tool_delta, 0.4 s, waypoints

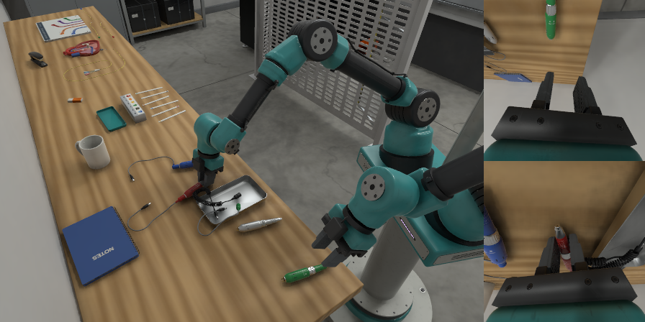R -130 764 748, -15 98 -16, 72 0 -70, 19. L 171 614 379, -48 86 -15, 31 1 -95, 35. Camera 783, -1 67 74, 100 1 0

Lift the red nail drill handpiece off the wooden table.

R485507364504494491481 L449392465508524475500
